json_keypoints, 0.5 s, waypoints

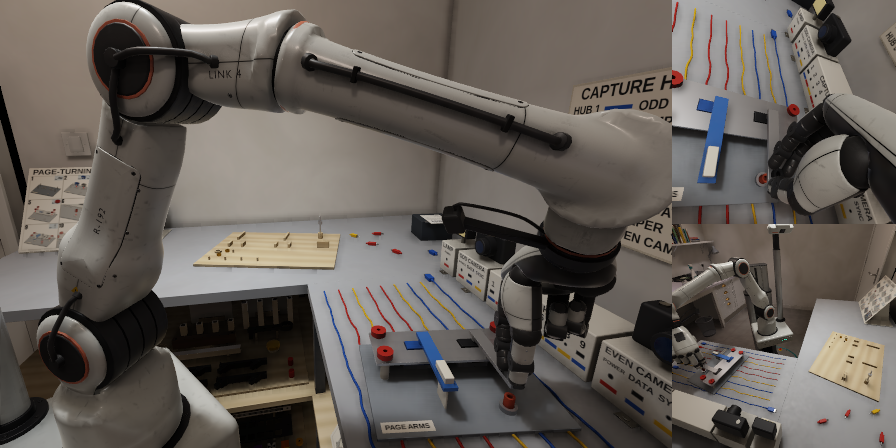R 413 -433 81, -11 -4 -99, 94 32 -11, 8, tips 21 50 177, 34 79 177, 9 80 178, -14 61 80, -31 60 72. Base. Camera -17 -500 380, 71 65 -27, 67 -74 0
{"arm": {"points": [425.5, -428.4, 200.6, 399.6, -437.1, 83.0, 425.7, -428.3, 79.8], "thumb": [20.7, 50.4, 176.8], "index": [33.6, 78.8, 177.5], "middle": [8.9, 79.9, 178.2], "ring": [-14.2, 61.1, 79.6], "little": [-31.3, 59.8, 72.5]}, "base": [0.0, 0.0, 0.000]}

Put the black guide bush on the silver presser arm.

{"arm": {"points": [424.6, -428.2, 199.5, 390.5, -440.4, 82.7, 434.6, -425.5, 77.7], "thumb": [21.7, 43.5, 176.3], "index": [33.5, 95.1, 177.9], "middle": [8.9, 89.5, 178.3], "ring": [-14.1, 57.5, 88.5], "little": [-30.2, 56.1, 80.8]}, "base": [0.1, -0.1, -0.001]}
